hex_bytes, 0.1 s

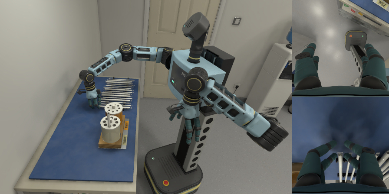R -275 758 927, 16 99 0, 0 0 100, 16, tips 19 -16 131, 19 17 131, -19 17 131, -19 -16 131. L 184 505 508, 0 100 0, -39 0 92, 112, tips 19 66 131, 19 -66 131, -19 -66 131, -19 66 131. Base. Camera 795, 4 58 81, 100 -7 0

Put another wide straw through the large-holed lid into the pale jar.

8047FE809800800800DA2800800800800800800800800800800800800800800800800800800000800800800800800800800800800800800800800800800
